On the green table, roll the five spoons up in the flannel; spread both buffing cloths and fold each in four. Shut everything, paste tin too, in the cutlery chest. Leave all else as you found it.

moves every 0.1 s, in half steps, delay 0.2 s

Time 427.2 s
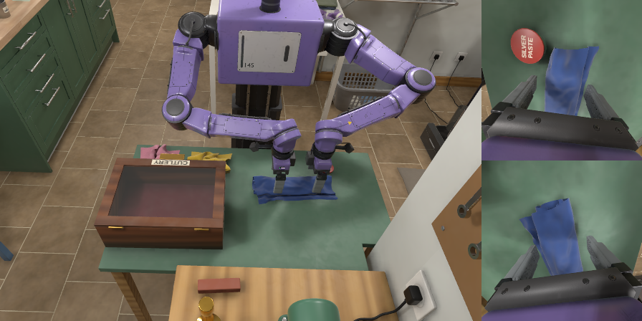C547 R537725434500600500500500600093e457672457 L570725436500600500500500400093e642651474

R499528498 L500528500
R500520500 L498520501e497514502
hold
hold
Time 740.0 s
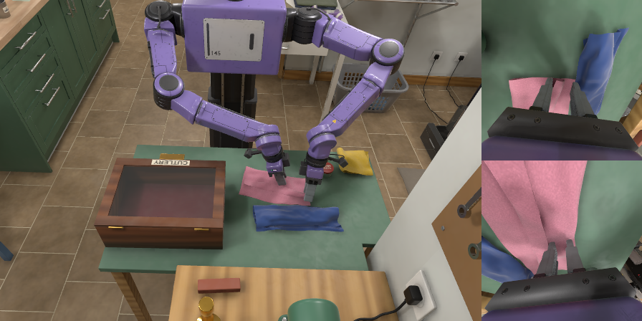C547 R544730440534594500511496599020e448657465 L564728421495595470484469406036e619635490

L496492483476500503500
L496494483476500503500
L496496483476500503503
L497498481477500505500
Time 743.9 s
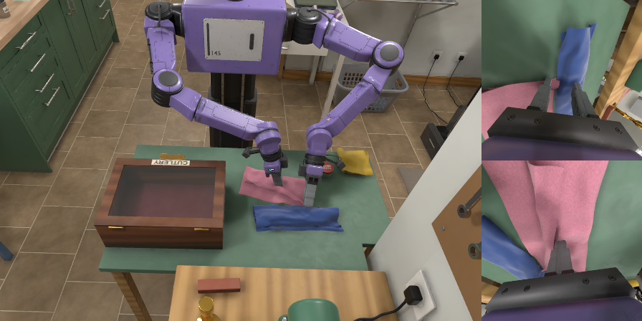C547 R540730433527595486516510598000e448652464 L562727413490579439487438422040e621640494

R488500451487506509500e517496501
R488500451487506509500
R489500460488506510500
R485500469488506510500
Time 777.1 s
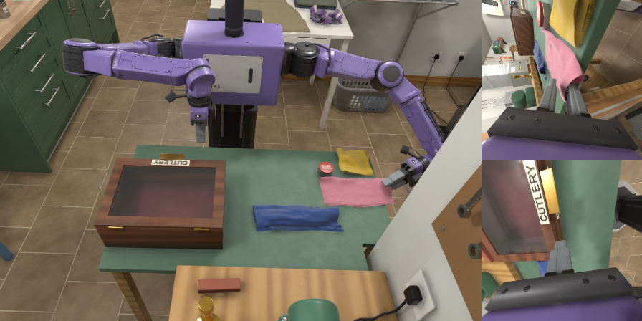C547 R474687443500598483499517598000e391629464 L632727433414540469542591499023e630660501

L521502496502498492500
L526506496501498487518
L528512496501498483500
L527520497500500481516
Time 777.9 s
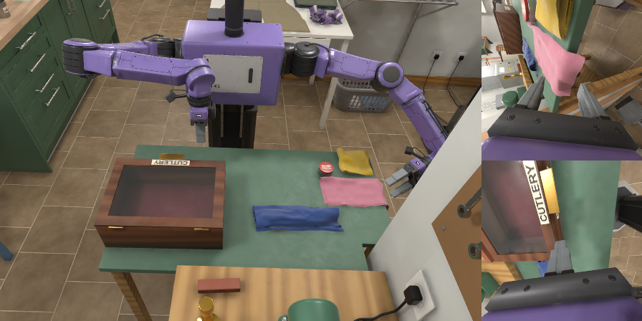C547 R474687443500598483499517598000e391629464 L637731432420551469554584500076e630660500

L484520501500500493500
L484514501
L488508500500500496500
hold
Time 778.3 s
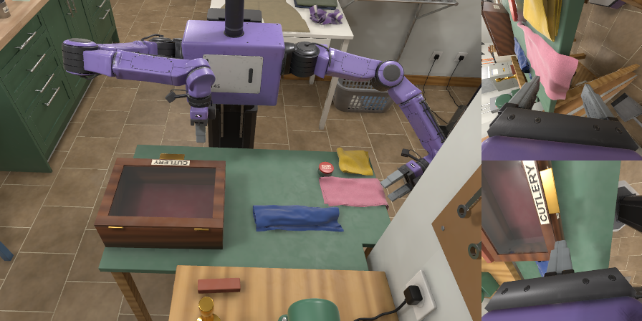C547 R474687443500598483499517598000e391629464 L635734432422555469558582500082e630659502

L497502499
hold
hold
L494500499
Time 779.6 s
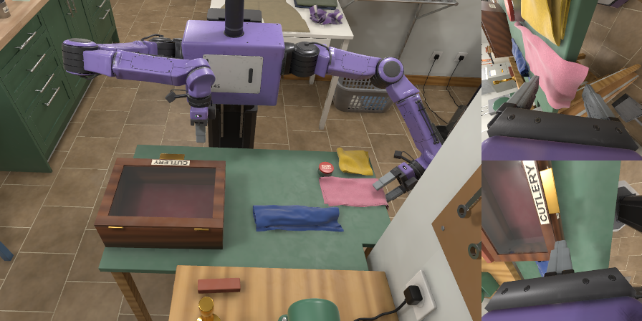C547 R474687443500598483499517598000e391629464 L629736431423556469559581500085e631659506

L491490501
L506488501501500502485
L517488501499500503500
L523490499500500504486
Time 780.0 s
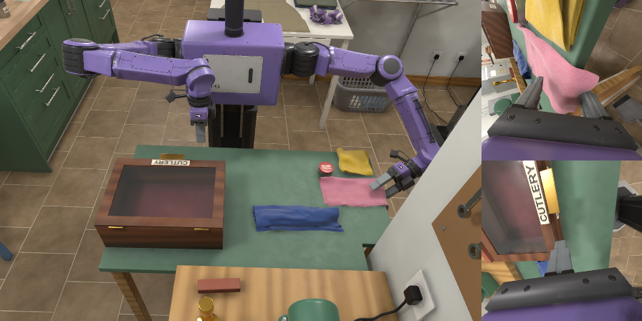C547 R473687443500598483499517598000e391629464 L626734431423556469559581501058e631659508

L525490498499500506500
L526484500500500507488
L520484502500500507500
L514484500500500507492
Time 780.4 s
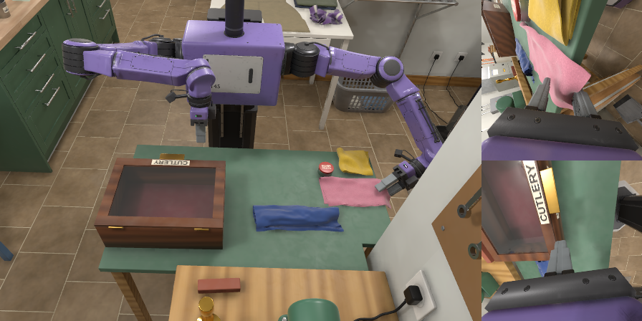C547 R474687443500598483499517598000e391629464 L630733431422554469556583500032e631659505

L509486499500500507500
L506488498
L503492501
L501494502
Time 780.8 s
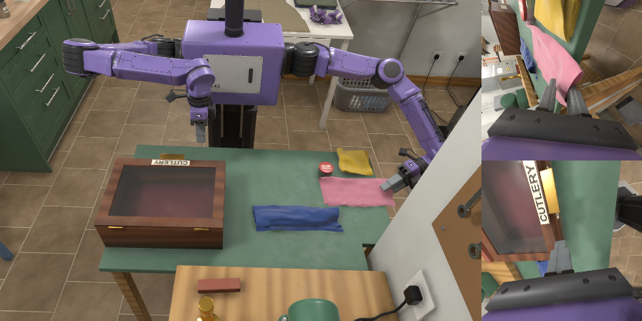C547 R474687443500598483499517598000e391629464 L632730430420551469553585500024e631659503

hold
hold
hold
L500500500500502500500
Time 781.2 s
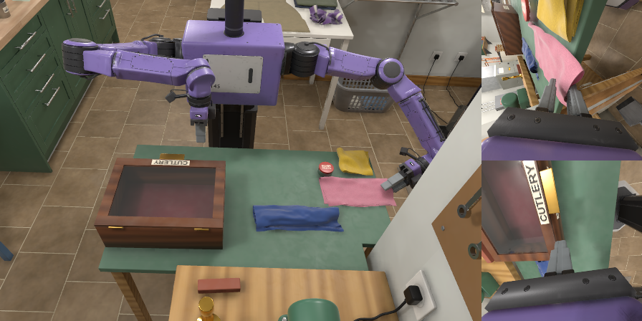C547 R474687443500598483499517598000e391629464 L632730431420550469553585500024e631659503

L500498500503504501495
L500498500504508500500
L498498501506510498495
L498498501507512496500
L499498503507512496493
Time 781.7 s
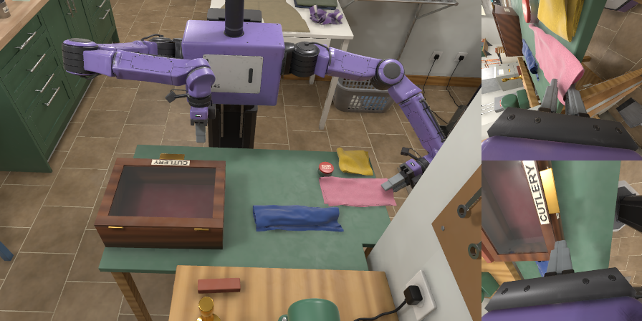C547 R474687443500598483499517598000e391629464 L632729431419551472553585500014e630659501

L501498502507510496500
L504500502507510496500
hold
L503502501
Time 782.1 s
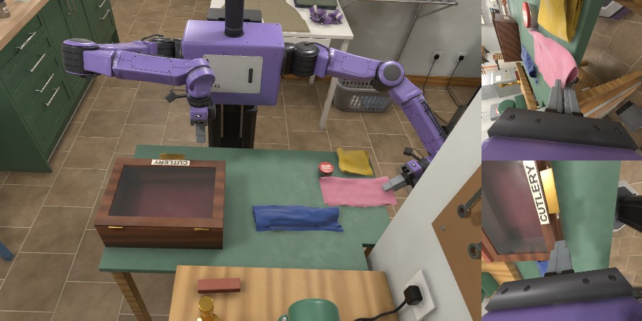C547 R474687443500598483499517598000e391629464 L633729431418554479555583500006e630659498

hold
hold
hold
hold
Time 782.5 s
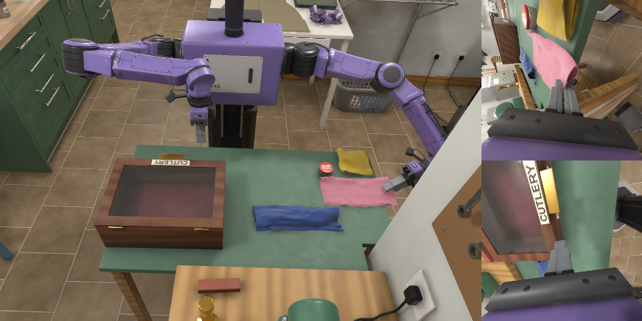C547 R474687443500598483499517598000e391629464 L633729431418555481556583500006e629659497

L500500500
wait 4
L498492501500500496500
L498484501500500488500
L494470502500500478500
L492462503501500471500
L488456500500500467500
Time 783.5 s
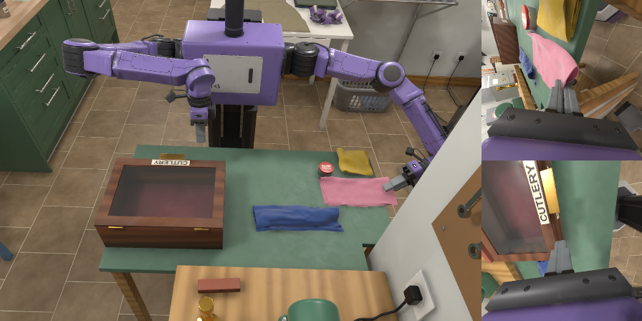C547 R474687443500598483499517598000e391629464 L633728431420557481558581500006e630658501

L487454501498500463500
L483454499499500461500
L478454500499500461500
L474454500500500460500
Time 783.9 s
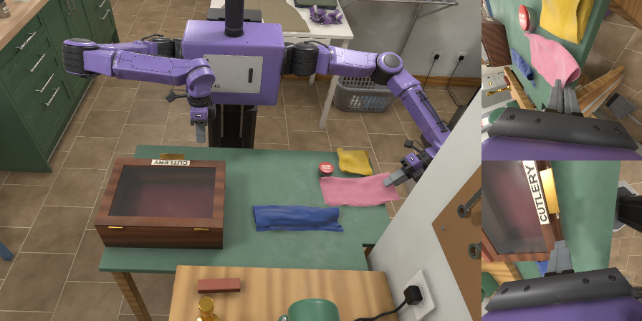C547 R474687443500598483499517598000e391629464 L631722431432571481572570500006e631658514

L469456500500500460500
L467460500499500458500
L462466500499500458500
L460470500499500458500
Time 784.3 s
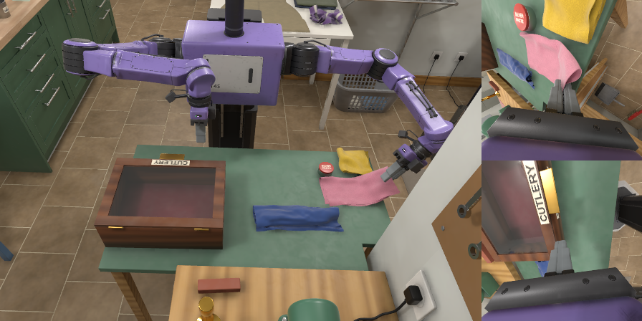C547 R474687443500598483499517598000e391629464 L627715431449584481585552500006e631660523

L458476501499500461500
L456480502499500461500
L453482501500500462500
L451484501500500460500
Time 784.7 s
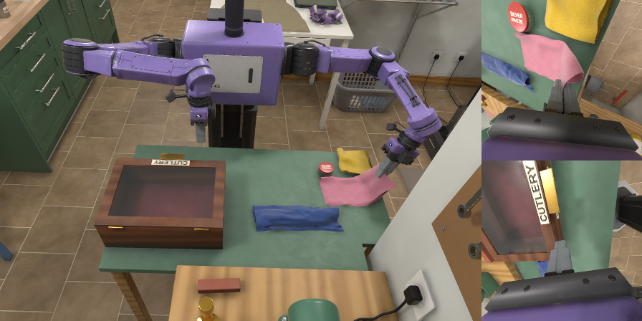C547 R474687443500598483499517598000e391629464 L620710431469593481595531500006e630660526

L449486502500500460500
L448490500500500460500
L449496502500500462500
L449502502501500464500
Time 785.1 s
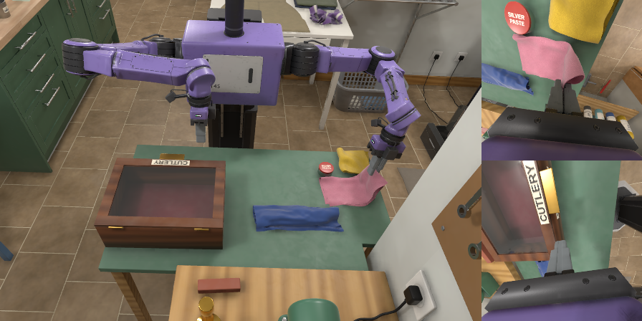C547 R474687443500598483499517598000e391629464 L613708431491598481600510501006e631659525

L451508501500500467500
L450512499500500467500
L451518501500500467500
L451520501500500467500
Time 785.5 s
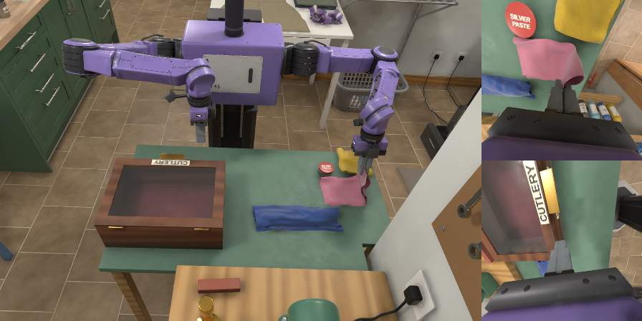C547 R474687443500598483499517598000e391629464 L605708432510598481599490501006e631657519

L452522500500500467500
L453526501500500467500
L455530500500500469500
L458534501500502469500
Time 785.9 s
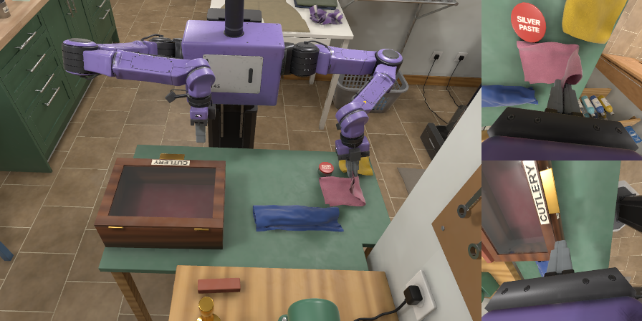C547 R474687443500598483499517598000e391629464 L597711431528594481596472501006e631655508

L461538501499502472500
L465540501499500472500
L469542500500500474500e475508419
L474542500501500476500e473512427
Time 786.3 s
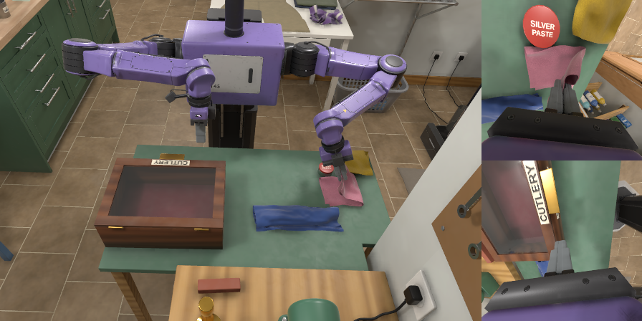C547 R474687443500598483499517598000e391629464 L591717432543588481590456500006e629654495

L479540501500500478500
L484534501499500484500
L488528500500500488500
hold
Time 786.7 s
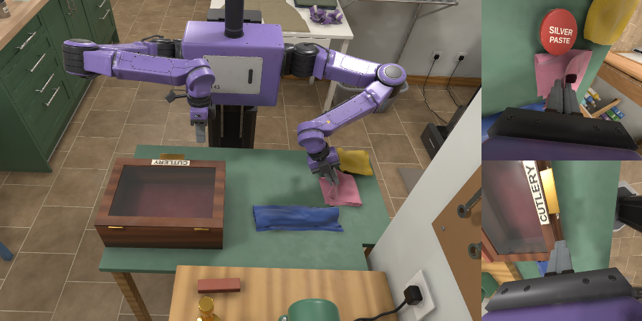C547 R473687443500598483499517598000e391629464 L587723432554582481583445500006e625656484

hold
hold
hold
hold
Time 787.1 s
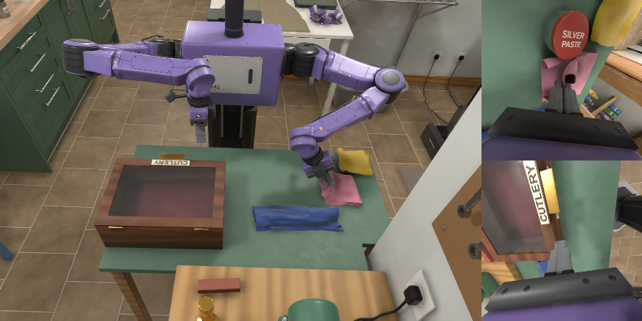C547 R474687443500598483499517598000e391629464 L586726431558580481581441501006e624656481

hold
hold
hold
hold
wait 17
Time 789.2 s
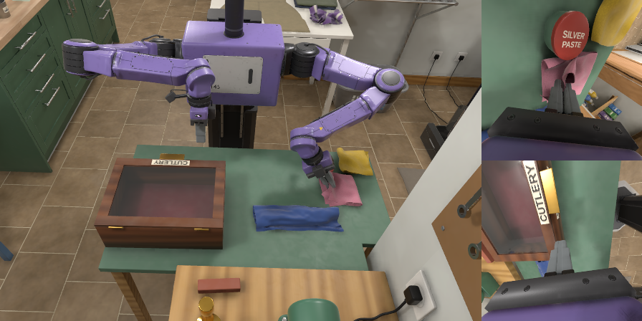C547 R474687443500598483499517598000e391629464 L586726432557580481581442500006e624656481

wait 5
L494502502502498503500
L487504501505498511517
L481506503507496519500
L476506503511494529522
L478506507513494535500
L478504507510494538527
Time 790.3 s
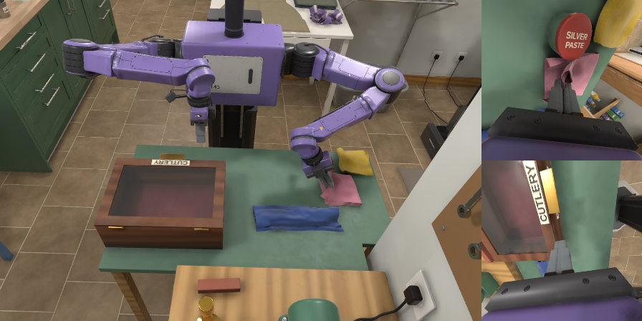C547 R473687443500598483499517598000e391629464 L584727432553583484585447500006e624656482

L479504508510496541500
L479502508510496541500
L478502507510498541500
L477502505511498540505
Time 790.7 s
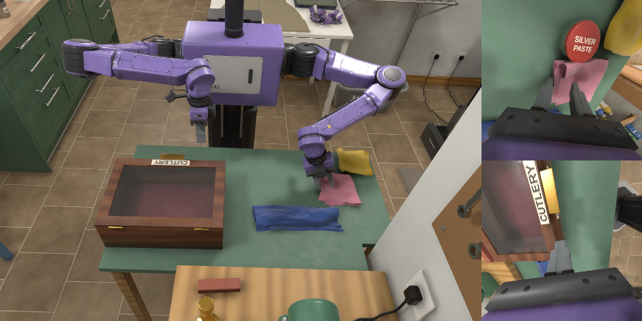C547 R474687443500598483499517598000e391629464 L580728433535593491594465500033e627656488

L479502504511498540500
L482500505510498538500
L489490502508498531500
L497480502506498520505
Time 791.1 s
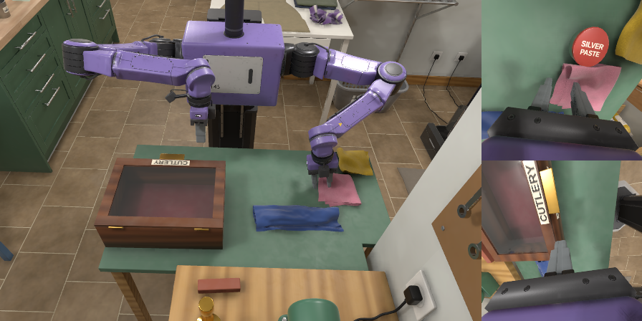C547 R473687443500598483499517598000e391629464 L577728434514599497599486500038e628656493

L504466500503500512500
L510460501502500506503
L514460500500500504500
L519466500499500503504
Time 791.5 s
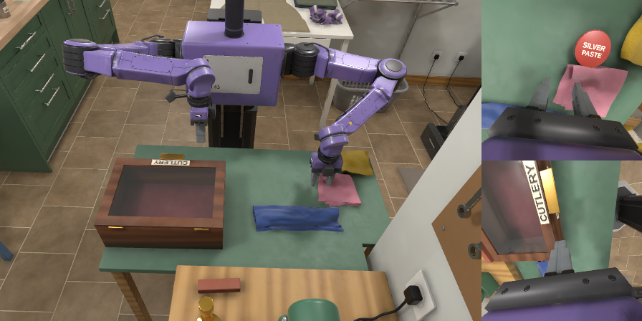C547 R474687443500598483499517598000e391629464 L576725434502600500600498500046e629655497

L526474500
L532478498500500500503
L535484499
L534488497
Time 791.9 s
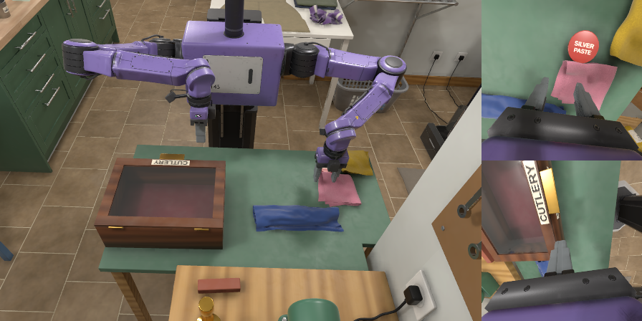C547 R473687443500598483499517598000e391629464 L579719434500600500600500500053e630655501

L531492500
L525494498
hold
hold
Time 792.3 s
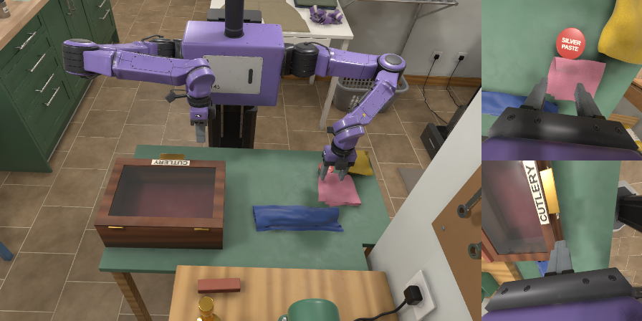C547 R474687443500598483499517598000e391629464 L585718434500600500600500500053e631655504

hold
hold
R494500502502504496500
R488500503505508490510
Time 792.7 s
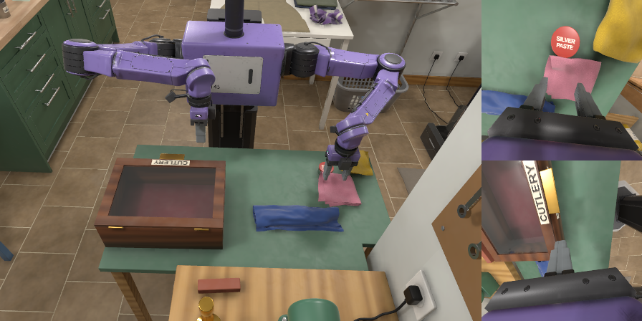C547 R473687443500598483499517598000e391629464 L586717434500600500600500500053e631655504

R478500502510516482506
R472500504514520474500
R464500504517524470505
R463500505519528467506
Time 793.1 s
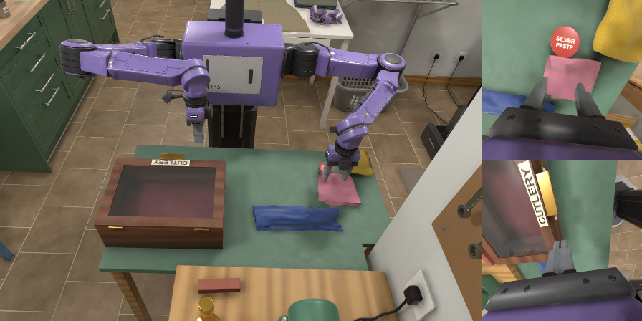C547 R471687443506599487507513599002e385632468 L586717434500600500600500500053e631655504

R463498505519528467500
R464498504521530465500
R467498504521528465500
R467498504521528465503
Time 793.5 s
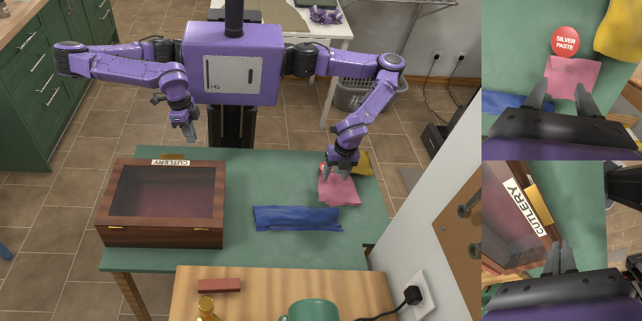C547 R465687444523597495523500597006e375639478 L586717434500600500600500500053e631655504

R466498503519528467500
R466496503519528467500
R469496503519530467500
R469496503521530465504
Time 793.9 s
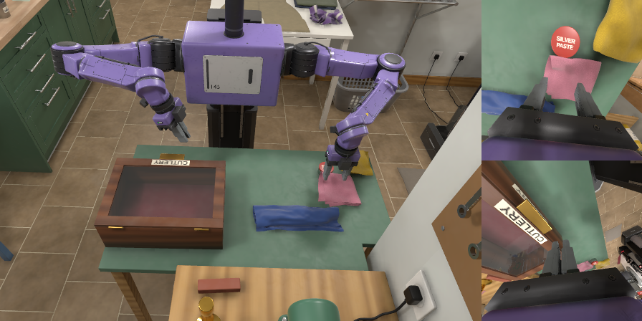C547 R460687444540591500536484592008e368646490 L586717434500600500600500500053e631655504

R471496502521528465500
R471496502521528465500
R471496502519528467500
R471496502519528467504
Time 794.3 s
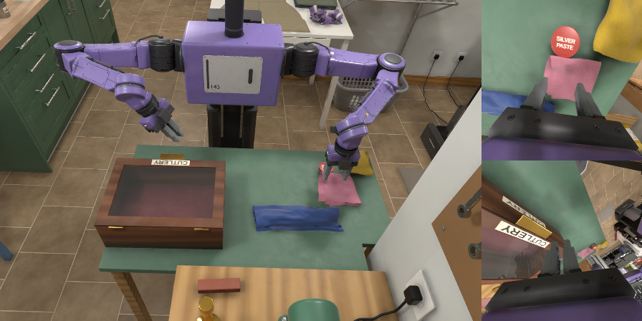C547 R455686445557582502546466582012e364651502 L586717434500600500600500500053e631655504

R470496505519528467500
R468498506521530465500e495518574
R468502509521530465500
R466504510521530465503
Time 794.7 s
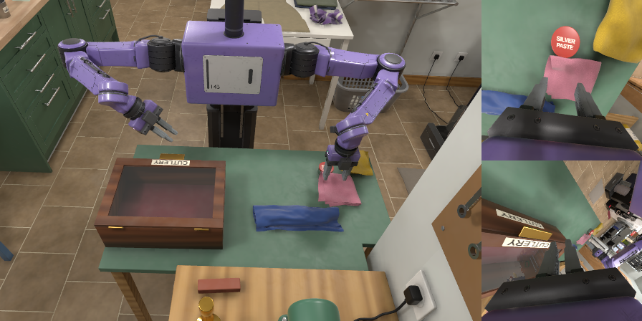C547 R450685445571570500550449570016e363655513 L586717434500600500600500500053e631655504

R467506512519528467500
R467506512519528467500
R470508512519528467500
R471510511521528465504
